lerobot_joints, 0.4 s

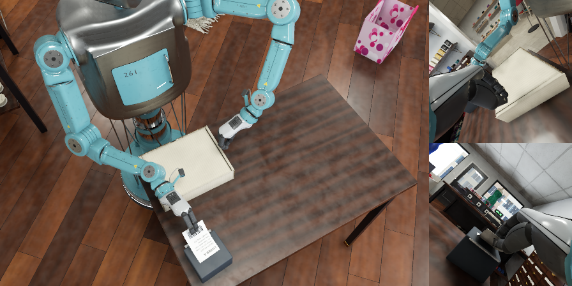R joints 29 10 -40 81 -45 -33 68, 631 -79 119, 69 7 -72, 72 8 69, 0, tips 15 41 123, 21 52 124, 4 53 124. L joints 111 44 -146 105 -2 22 71, 410 162 127, 2 -17 -98, -8 98 -18, 0, tips 14 -41 123, 21 -51 125, 4 -50 125. Torso joints 361. Base. Camera 1041 -193 1334, -46 23 -86, 48 88 -2
{"right_j1.pos": 28.7, "right_j2.pos": 9.7, "right_j3.pos": -39.5, "right_j4.pos": 81.0, "right_j5.pos": -44.8, "right_j6.pos": -33.1, "right_j7.pos": 68.0, "right_grip.pos": 0, "right_thumb_x.pos": 15.5, "right_thumb_y.pos": 40.5, "right_thumb_z.pos": 123.1, "right_index_x.pos": 20.7, "right_index_y.pos": 51.6, "right_index_z.pos": 123.9, "right_middle_x.pos": 4.4, "right_middle_y.pos": 52.6, "right_middle_z.pos": 124.1, "left_j1.pos": 111.2, "left_j2.pos": 44.2, "left_j3.pos": -146.4, "left_j4.pos": 104.9, "left_j5.pos": -1.6, "left_j6.pos": 22.0, "left_j7.pos": 70.8, "left_grip.pos": 0, "left_thumb_x.pos": 13.8, "left_thumb_y.pos": -41.3, "left_thumb_z.pos": 123.5, "left_index_x.pos": 21.2, "left_index_y.pos": -50.6, "left_index_z.pos": 125.0, "left_middle_x.pos": 3.6, "left_middle_y.pos": -50.2, "left_middle_z.pos": 125.1, "t1.pos": 361.0, "forward.pos": 0.0, "left.pos": 0.0, "turn_left.pos": 0.0}

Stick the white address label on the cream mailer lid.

{"right_j1.pos": 28.6, "right_j2.pos": 10.1, "right_j3.pos": -39.7, "right_j4.pos": 82.0, "right_j5.pos": -43.9, "right_j6.pos": -33.6, "right_j7.pos": 67.3, "right_grip.pos": 0, "right_thumb_x.pos": 16.1, "right_thumb_y.pos": 46.6, "right_thumb_z.pos": 120.6, "right_index_x.pos": 20.2, "right_index_y.pos": 46.5, "right_index_z.pos": 121.9, "right_middle_x.pos": 4.5, "right_middle_y.pos": 50.4, "right_middle_z.pos": 123.1, "left_j1.pos": 111.2, "left_j2.pos": 44.2, "left_j3.pos": -146.4, "left_j4.pos": 104.9, "left_j5.pos": -1.6, "left_j6.pos": 22.0, "left_j7.pos": 70.8, "left_grip.pos": 0, "left_thumb_x.pos": 15.2, "left_thumb_y.pos": -44.0, "left_thumb_z.pos": 122.4, "left_index_x.pos": 20.9, "left_index_y.pos": -47.9, "left_index_z.pos": 124.3, "left_middle_x.pos": 3.8, "left_middle_y.pos": -49.6, "left_middle_z.pos": 124.1, "t1.pos": 361.0, "forward.pos": 0.0, "left.pos": 0.2, "turn_left.pos": 0.0}
